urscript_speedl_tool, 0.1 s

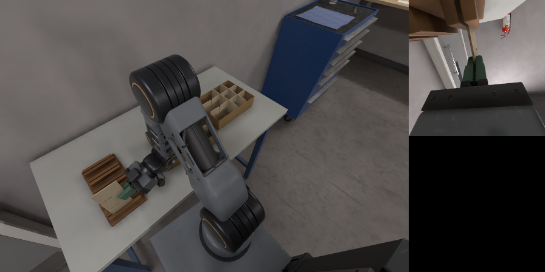R -264 601 224, -70 33 -63, 67 1 -74, 2. Base. Camera 698, 0 79 61, 100 0 0

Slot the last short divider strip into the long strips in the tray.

speedl(in_tool([-0.095, -0.001, -0.033, 0.00, 0.00, 0.00]), a=5)
rq_move(254)
set_base([0.000, 0.000, 0.00])
